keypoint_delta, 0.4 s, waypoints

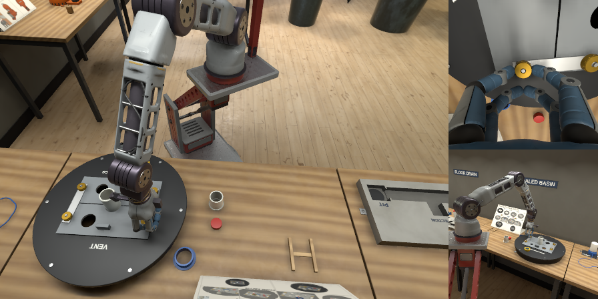R -207 744 351, 0 100 0, 11 0 99, 25, tips 18 -20 147, 18 21 147, -18 7 142, -18 -8 142. Base. Camera 836, 2 75 66, 100 -3 0

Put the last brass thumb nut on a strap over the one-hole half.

R500500500500500490501500510t500494500i500505500m500513503r500487503 B500500500
